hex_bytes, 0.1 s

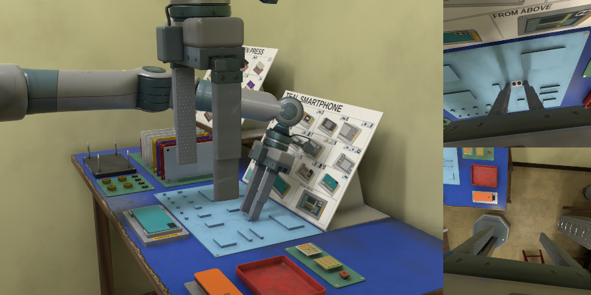R -23 167 547, 0 100 0, 35 0 -94, 128. L 62 466 1166, -37 91 -17, 42 0 -91, 37. Base. Camera 1285, 0 25 97, 100 2 0

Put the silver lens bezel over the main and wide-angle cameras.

8008008008008008000007FB7FA7FD8057F97FFBC2800800800
